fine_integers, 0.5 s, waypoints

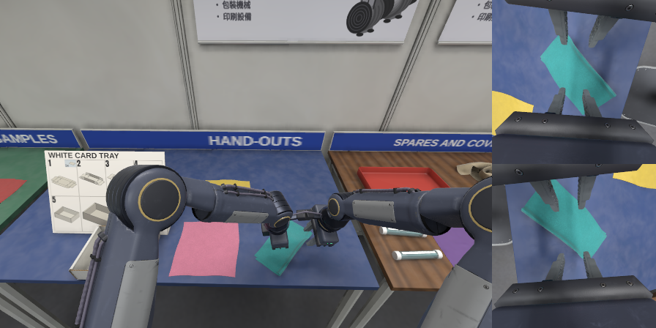R 510 -205 875, 28 20 -94, 95 6 29, 36. L 502 -105 874, 29 -15 -95, -96 -6 -28, 33. Base. Camera 60 -1 1511, 80 0 -61, 0 -100 0
50959,-20546,87484,20456,22282,5194,3613,50238,-10548,87440,-21728,20880,-4855,3314,0,0,0

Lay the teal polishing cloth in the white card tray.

50425,-17794,87299,26293,17686,4824,3613,53317,-10601,87325,-17969,27646,-4028,3614,6,-19,0
